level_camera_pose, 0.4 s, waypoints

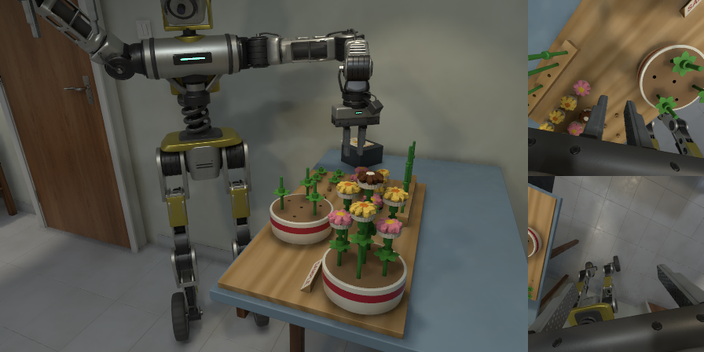R -433 20 886, 0 100 0, -98 0 -20, 110. L 219 344 935, 0 100 0, -100 0 -9, 24. Base. Camera 572, -2 40 92, 100 4 0
R392505471500600500402500480110 L555586484500600500400500491024 B500500500

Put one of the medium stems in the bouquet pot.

L590590481500600500400500491024
